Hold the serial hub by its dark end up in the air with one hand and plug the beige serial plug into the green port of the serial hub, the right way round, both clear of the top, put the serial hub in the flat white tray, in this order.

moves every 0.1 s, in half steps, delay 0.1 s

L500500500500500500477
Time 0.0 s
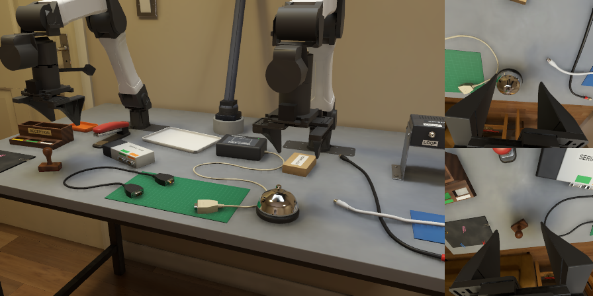C521 R401573480502600503593499463075 L539574425500600502593500464075

R503500501500496500500 L495500498498504501500
R506500504497492499500 L483500496499510503500
R512502508493484499500 L470502491498520505500
R520500511489474496500 L452502486495530509500
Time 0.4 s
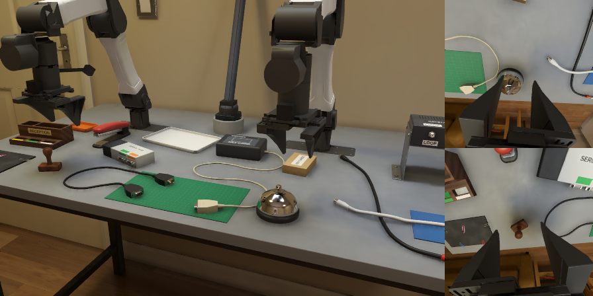C521 R402574480502600501595498468075 L536574425499600501591501458052

R527496512487466495500 L443504483494536511500
R528496514485464496500 L436506484495540513500
R530498515485464496500 L434506483495540513500
R530498515484464494500 L432506483492540512500
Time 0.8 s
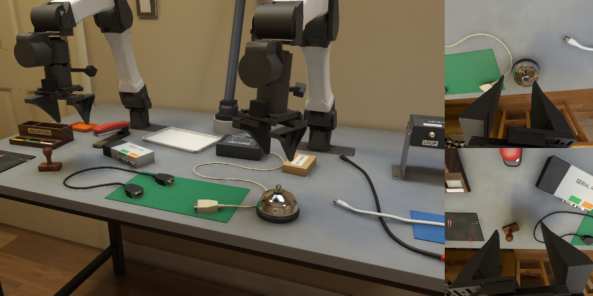C521 R406574483506600494599494490075 L525574423492600499577506437052

R532498514484462494500 L431506482492542512500
R533498516485462496500 L429508482493542514500
R532500514485462496500 L429510482495542513500
R530502515486462493500 L429510482495540513500
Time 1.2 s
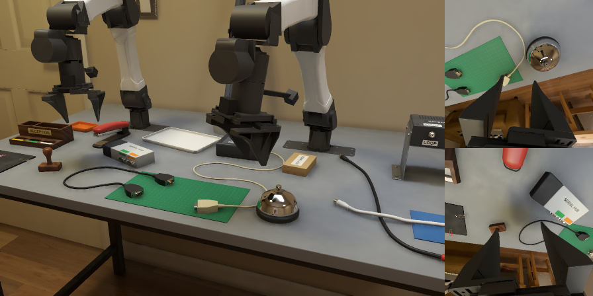C521 R412574486512598487598490516075 L513575420483599497557508418052

R530502515486462493500 L430512484494540511500
R531502517485464496500 L434516487494540511500
R531502517485464496500 L432522488495542513500
R531502517484464494500 L434528487495542513500
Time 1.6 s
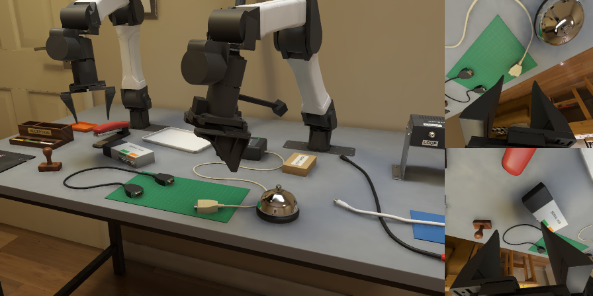C521 R417575489519597482591490540075 L501577417475597499532508406052

R530504515484462494500 L441544490496534511500
R530506515485462496500 L456564495497526508500
R532510514485462496500 L471570499500516504500
R533514516486464493500 L487564506
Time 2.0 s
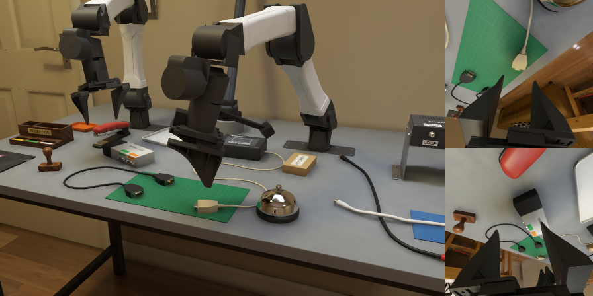C521 R423576492527594479578492562075 L493586415470595501515506401052

R530526515487468495500 L494546507
R524542511489474496500 L499530507
R517548508492482497500
R511540504
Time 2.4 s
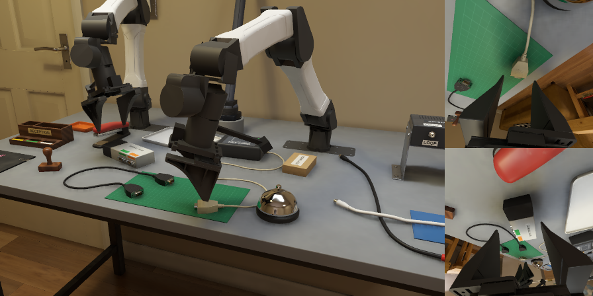C521 R427583494533592478566494575075 L492590415470595501515506401052

R507524501
R504510500
hold
hold
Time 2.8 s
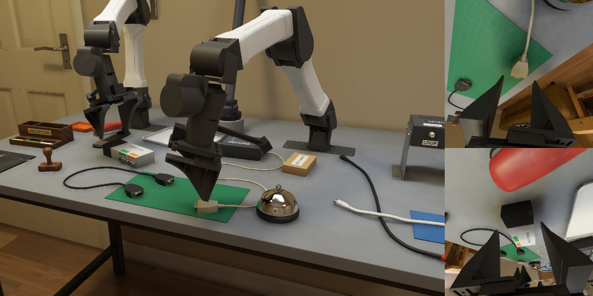C521 R427586494533592478566495575075 L492591415470595501515506401052

R505516496 L494522502502504504500
R506534493498500496500 L493530499501504506497
R507548497500500496500 L494536501501504506500
R507552501505500496497 L498530501
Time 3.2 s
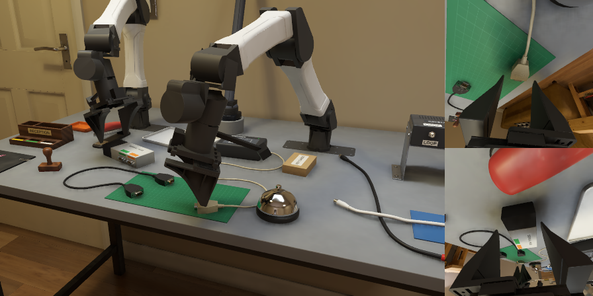C521 R428591493534591477566495575075 L492595415467594501513506401049

R504550505 L500522500501502502497
R505544507
R507528506503498497497 L500504500501500502497
L500504500
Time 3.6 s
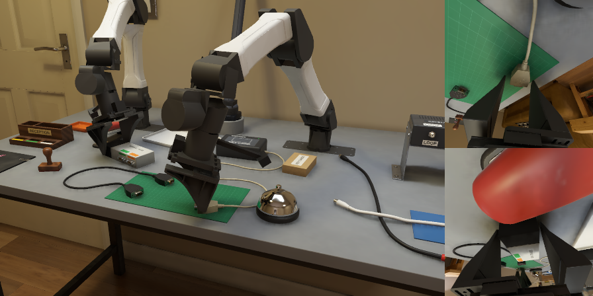C521 R428598494534591479566493575069 L491597415467594502513506401043

R505506502501500497497 L500504500501500502497
hold
R503504503501500497497 L502504499501500502497
hold
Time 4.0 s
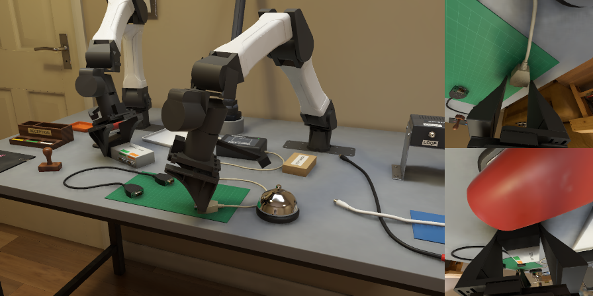C521 R428599494535591478566493575063 L491597415467594501513506401037

R504504505502498499497 L501502502501500502497
hold
R503504503502500499497 L500500500501500502497
hold
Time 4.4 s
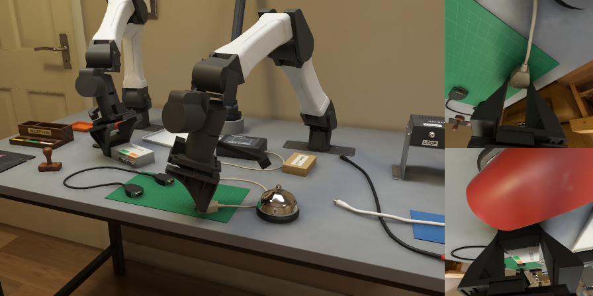C521 R428599494535591479565493575060 L492598415467594501513506401032

hold
R503502503501500497496 L500494500501502502500
R504490498498498496509 L500480500499506503500
R505476491492496492500 L501460502498510501500
R504456479486492487500 L497430503494518502500
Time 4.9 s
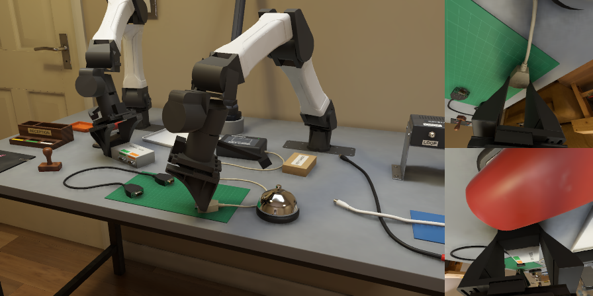C521 R428598494536591479565491576060 L492596416468595503509507401032

R502436464477488482500 L496406506490526507500
R503432455473486477500 L493400520486532508500
R504440455472484475500 L492410536486536508500
R504450459474486474500 L488424544488538507500
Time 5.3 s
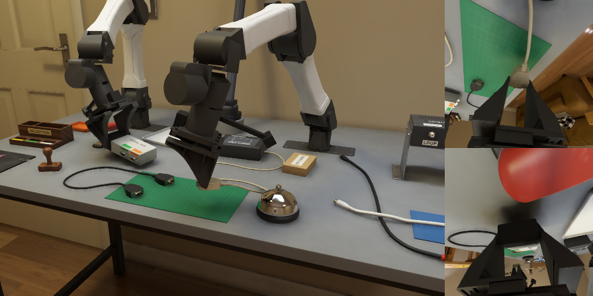C521 R428589489550582473557493582060 L492582419466594504490501400032

R505460465479488476500 L492444543490532507500
R505470472486490482500 L498464536493524505500
R505476476488492488500 L500478526497516503500
R505480481490496491500 L498484516
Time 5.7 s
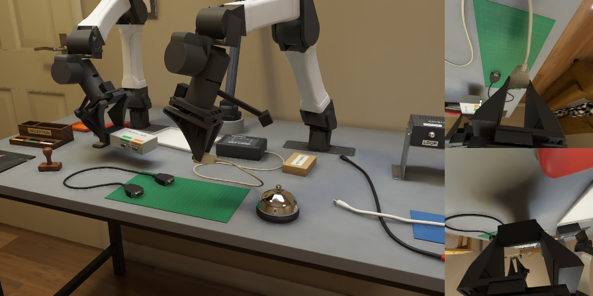C521 R429585486559575471551493586060 L491575425464593505474495404032

L498488512
hold
hold
R503490488496498500500
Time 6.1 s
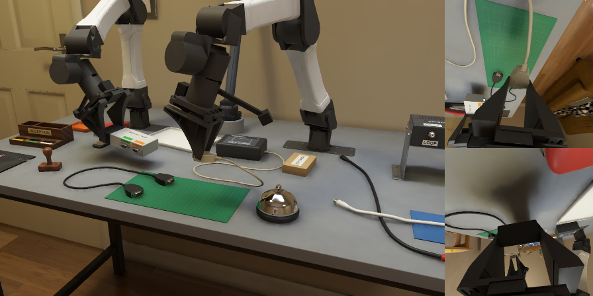C521 R429584486560574470550493586060 L491575425465593505473495404032

R503492488500498504500
R500498489504500514500
R502502490509498520500
R503504492509498522500
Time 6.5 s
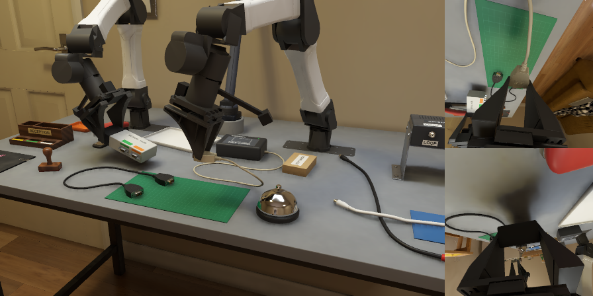C521 R429586486553581475550493586060 L491575425465593505473495404032

R501502491509498520500
R501498491506498515500
R501500491505500511500
R499502494503500507500
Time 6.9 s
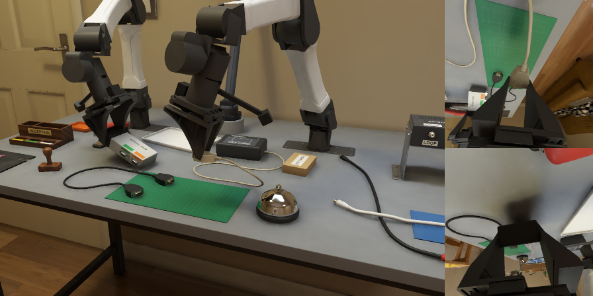C521 R429586485544588480550494586060 L491575425465593505473495404032

hold
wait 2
R501498497499500498500
R501496497495502493500
R504494498491502484500
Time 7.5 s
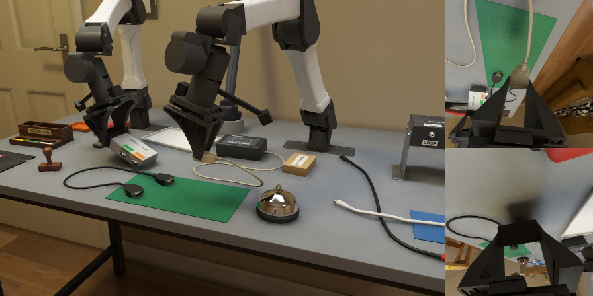C521 R428587485544588481550494586060 L491575425465593505473495404032

R506490499485502476500
R506486499483500475500
R506482498482500477500
R506484493483500481500
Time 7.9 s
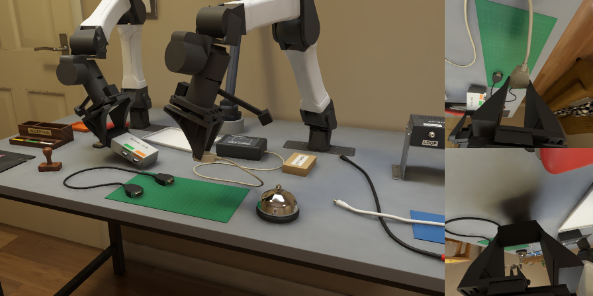C521 R429586487555580475550492586060 L491575425465593505473495404032

R506486493487500486500
R505486491
R505486491491500493500
hold
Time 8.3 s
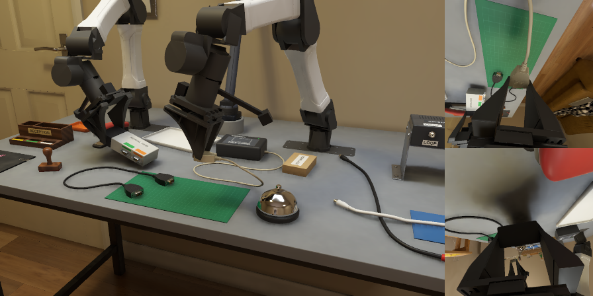C521 R429586487558576473551492586060 L491575425465593505473495404032

hold
R512478493492494497490 L497486514497508503490
R521466493492488497500 L496486526495516504490
R532448493490480498500 L491484541491526504490
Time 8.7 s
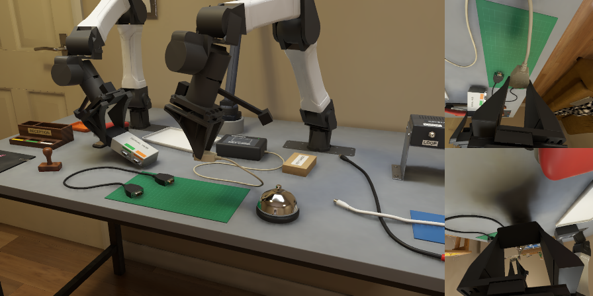C521 R430585487559576474548492587060 L491574427465593506469494405031

R545436489487470499500 L488486553488534507500
R556436489485466500500 L488484559486540508500
R561448491485464500500 L490484559485540506500
R563458495485464500500 L490484559485540506500
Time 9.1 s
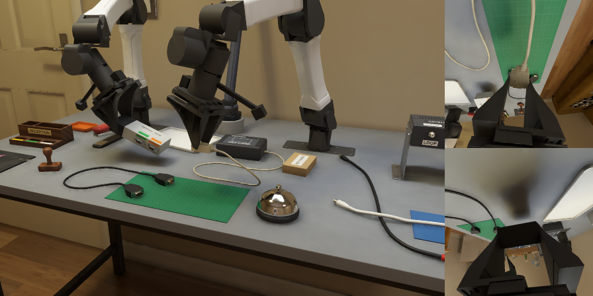C521 R439577487563576484529496596059 L489573438464593508447487416031

R564464492485464500500 L490486559485540506500
R564466492485464500500 L493486560485542506500
R564470492485464500500 L492486558485542506500
R564478492487464499500 L491488560483542507500
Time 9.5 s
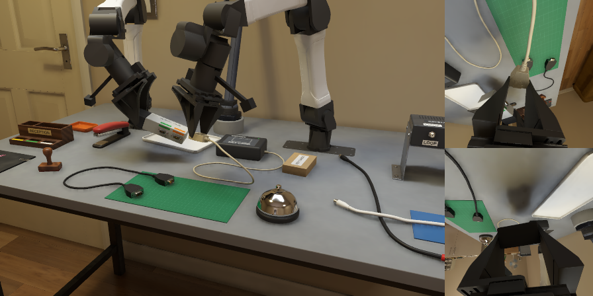C521 R450572487564577494506503600059 L488571449463592511428479435031

R565482494489464500500 L491490560484540509500
R557482495491470499500 L491490560485540506500
R550482496491474499500 L489490561485540506500
R539484494491480499500 L487494562485538506500
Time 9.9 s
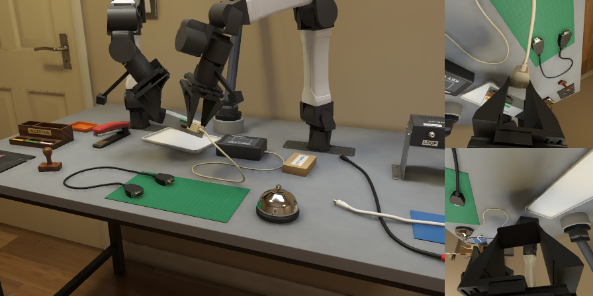C521 R460570488563578504485507599059 L486570462463592513414471459031

R528486494493486499500 L491496560485532506500
R517488495495492498500 L491496550487524506500
R512488493 L492496536492518506500
L495496519
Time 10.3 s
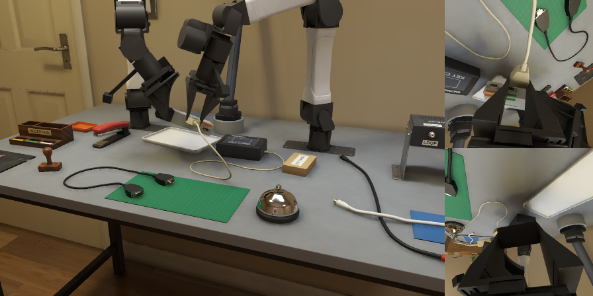C521 R463570488562578506479509597059 L484571472463592513409466476031

R508490492 L499496507
hold
hold
L498504512500500504500
L499512522501500508500
